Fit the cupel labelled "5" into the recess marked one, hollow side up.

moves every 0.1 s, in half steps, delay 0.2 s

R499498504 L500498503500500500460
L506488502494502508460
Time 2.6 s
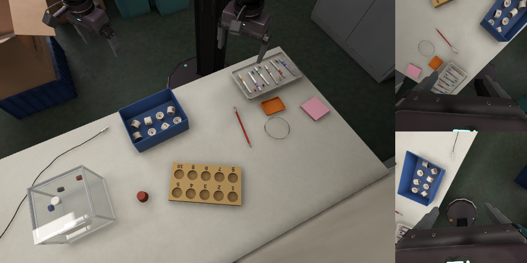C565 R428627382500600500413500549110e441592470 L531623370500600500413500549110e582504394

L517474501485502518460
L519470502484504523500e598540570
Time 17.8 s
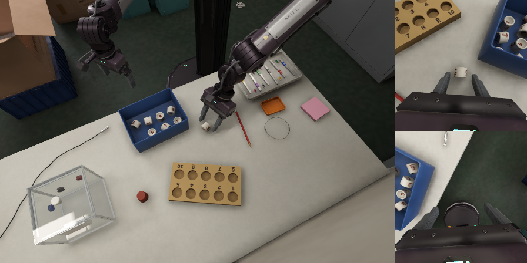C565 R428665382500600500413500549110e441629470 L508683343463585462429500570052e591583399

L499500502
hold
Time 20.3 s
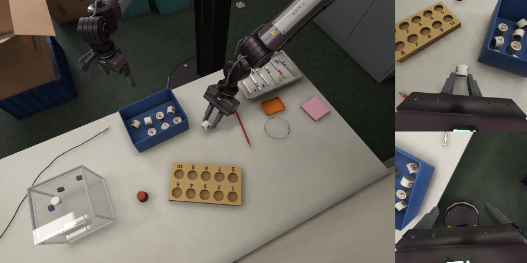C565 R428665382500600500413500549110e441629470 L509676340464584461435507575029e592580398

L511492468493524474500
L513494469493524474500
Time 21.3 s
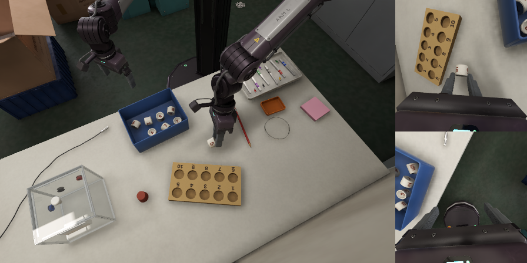C565 R428665382500600500413500549110e441629470 L516674321494591460488539591029e575578387

L511494468495524472500
L511492468493522474500e457490483
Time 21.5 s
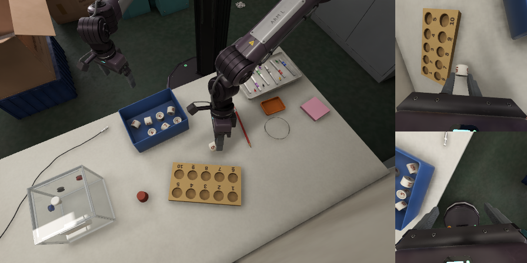C565 R428665382500600500413500549110e441629470 L517673317500591458500542591029e572578386

L511492468492524472500e460492485
L510490466492524472500
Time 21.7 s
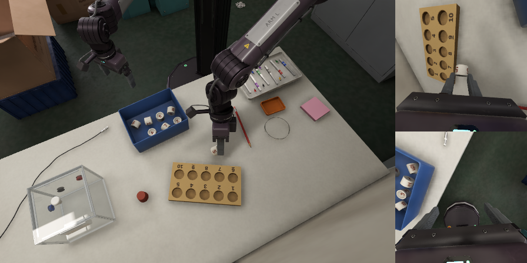C565 R428665382500600500413500549110e441629470 L518673314504590457510542590029e570578385

L510492469495522472500
L510492469495522472500
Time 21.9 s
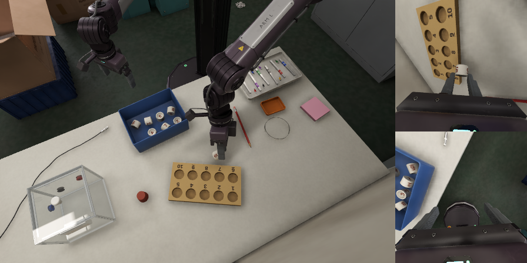C565 R428665382500600500413500549110e441629470 L519672310510588454523543587029e566576383

L511492468493524474500
L510492466493524474500
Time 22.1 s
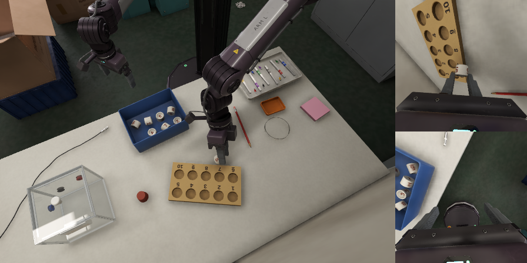C565 R428665382500600500413500549110e441629470 L520672306515586451535542584029e562576382

L511492468492524472500
L508490468492524472500
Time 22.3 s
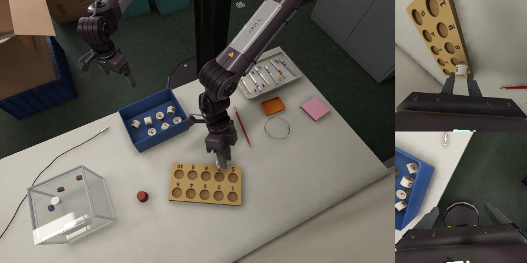C565 R428665382500600500413500549110e441629470 L521671302519583448547539579029e559576381

L508490468495524472500
L508490468495524472500
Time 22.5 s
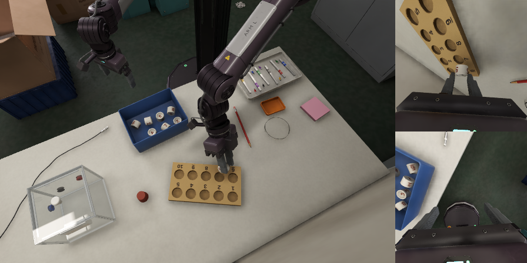C565 R428665382500600500413500549110e441629470 L523671298523579443559535573029e556576381

L508490468493524474500
L508490468493522474500
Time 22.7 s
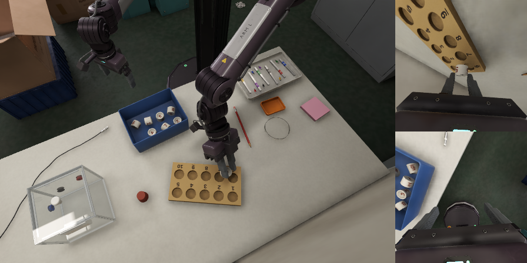C565 R428665382500600500413500549110e441629470 L524670294526575440569530566029e553576380

L508492468492522472500
L506494468492524472500
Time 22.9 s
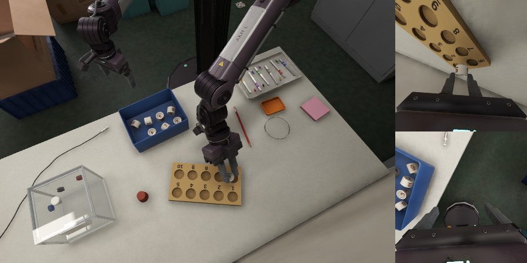C565 R428665382500600500413500549110e441629470 L525669289528570434579522557029e548577380

L506496468493524474500e476524504
L507500470495522475500e484532507
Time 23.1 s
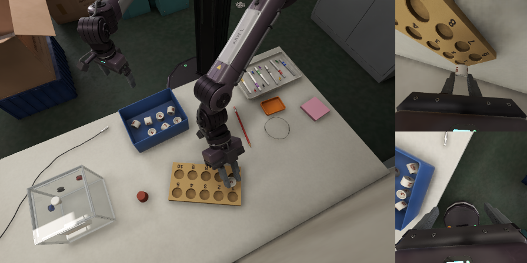C565 R428665382500600500413500549110e441629470 L526669286529566431584516551029e547577380

L508512481497516482500
L504520493498510490500
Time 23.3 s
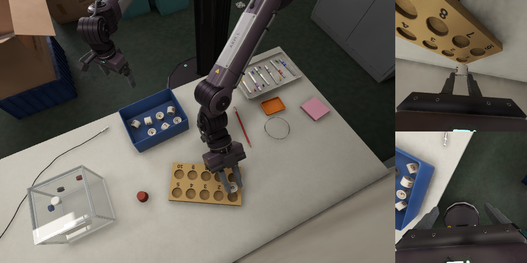C565 R428665382500600500413500549110e441629470 L526669281529562427590508543029e545579380

L500512500
L497500503498502499500
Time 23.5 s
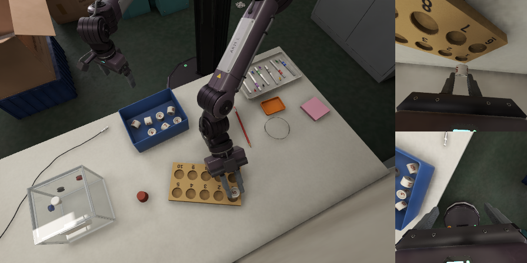C565 R428665382500600500413500549110e441629470 L527670278529559424593502537029e543582381

hold
hold
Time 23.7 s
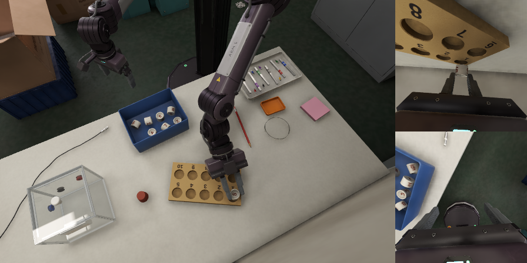C565 R428665382500600500413500549110e441629470 L527672278528558423594500535029e542584382

hold
hold
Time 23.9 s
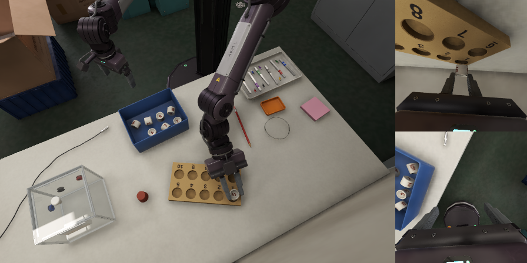C565 R428665382500600500413500549110e441629470 L527672278528557423594500534029e542584382

L503496505
hold
hold
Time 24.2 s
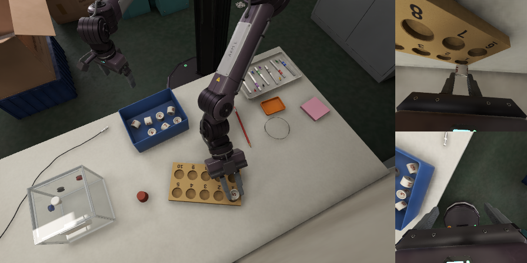C565 R428665382500600500413500549110e441629470 L527672278528557423594500535029e542584381

hold
L499498504
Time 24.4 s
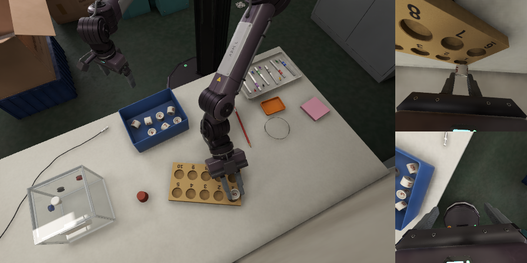C565 R428665382500600500413500549110e441629470 L527672278528557423594500535029e543584381

L497502503
L499504502
L499504502
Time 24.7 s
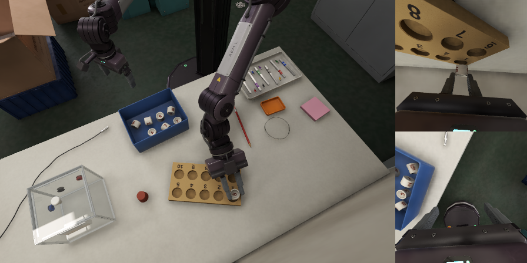C565 R428665382500600500413500549110e441629470 L527673278528557423594500535029e542584381

L500504503
L500504503
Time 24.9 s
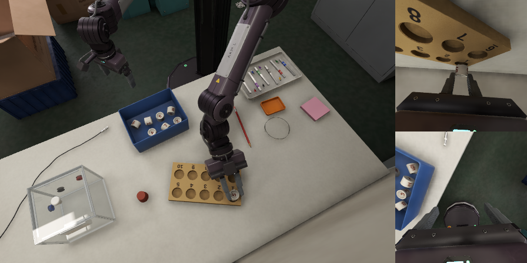C565 R428665382500600500413500549110e441629470 L527674278528558423594500535029e541585382

L500504503
L499506504
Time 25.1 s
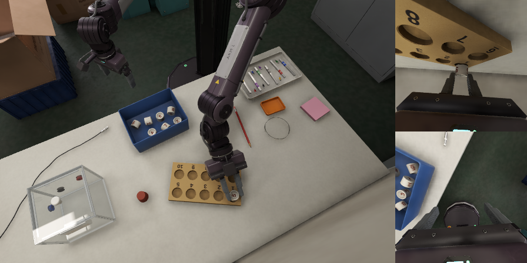C565 R428665382500600500413500549110e441629470 L527675277528557423594500535029e540587382

L501504506
L502506504
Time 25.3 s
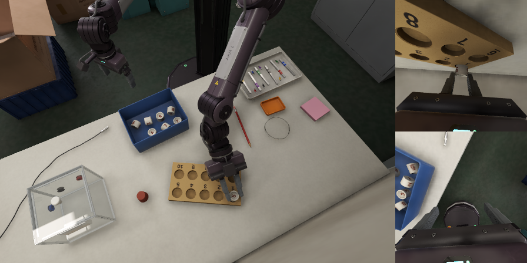C565 R428665382500600500413500549110e441629470 L527676277528557423594500534029e539588383

L502506504
L502504507
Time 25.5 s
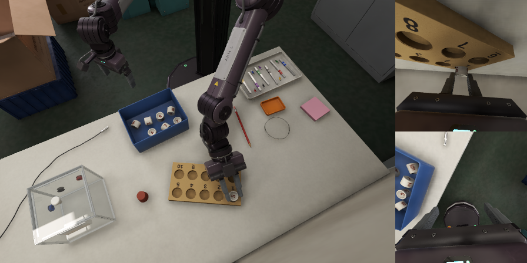C565 R427665382500600500413500549110e441629470 L527677277528557423594500534029e539588383

L502502507
hold
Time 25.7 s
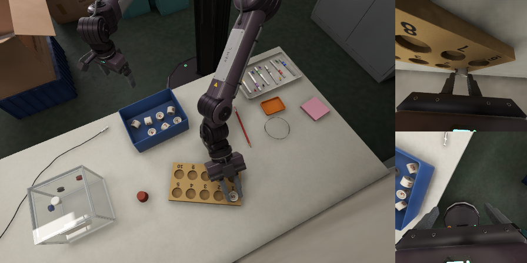C565 R428665382500600500413500549110e441629470 L527677277528557423594500535029e538589383

hold
L500496503500500500500
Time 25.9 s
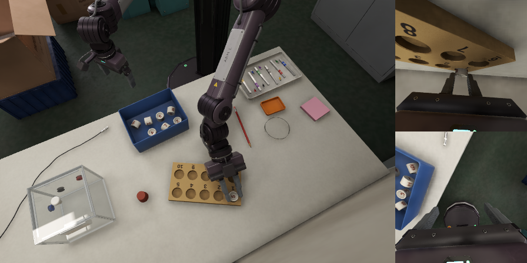C565 R428665382500600500413500549110e441629470 L527677277528557423594501535029e538590384

hold
hold
hold
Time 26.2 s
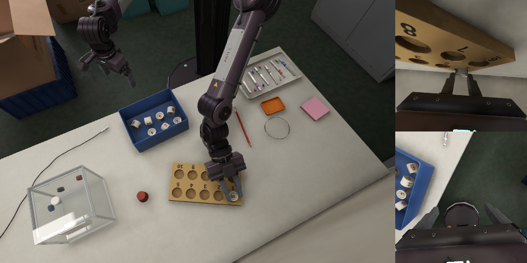C565 R428665382500600500413500549110e441629470 L527677277528557423594501535029e538590383

L501496506
hold
hold
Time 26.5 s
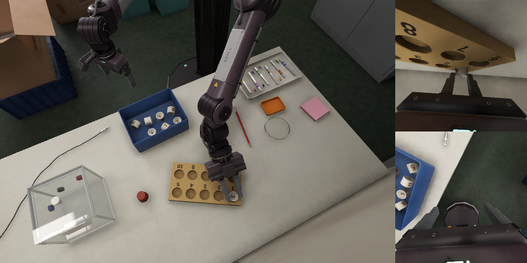C565 R428665382500600500413500549110e441629470 L527677277528557423594501535029e538590383

hold
L499496504500500500513
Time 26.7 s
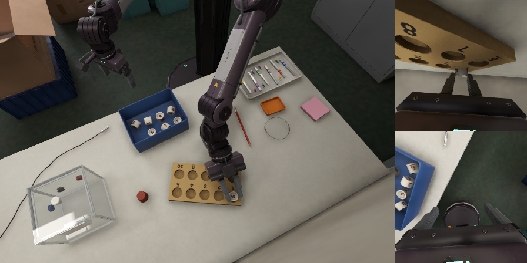C565 R428665382500600500413500549110e441629470 L527677277528557423594501535029e539589383

hold
hold
hold
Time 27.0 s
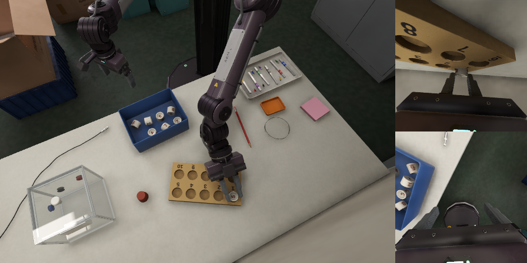C565 R428665382500600500413500549110e441629470 L527677277528557423594501535029e538589383

hold
hold
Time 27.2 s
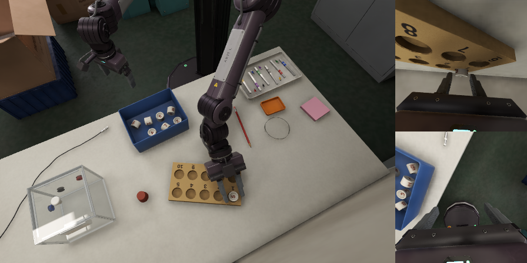C565 R428665382500600500413500549110e441629470 L527678277528557423594501535042e538590383

L501490506
L501474511501500498500
L499452517501500498528
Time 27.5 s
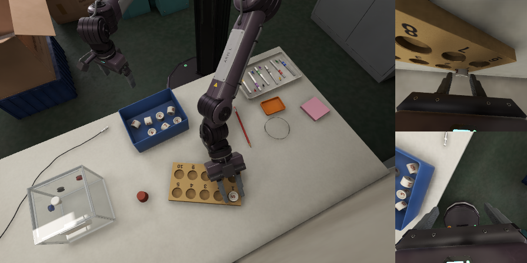C565 R428665382500600500413500549110e441629470 L527678277528557423594501535042e538590383

L495430527
L492420535
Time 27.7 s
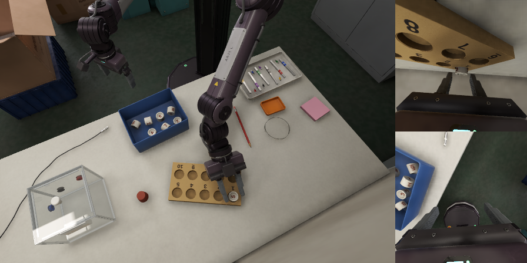C565 R428665382500600500413500549110e441629470 L527674278528557423594500535042e543584381

L489424535
L490440528
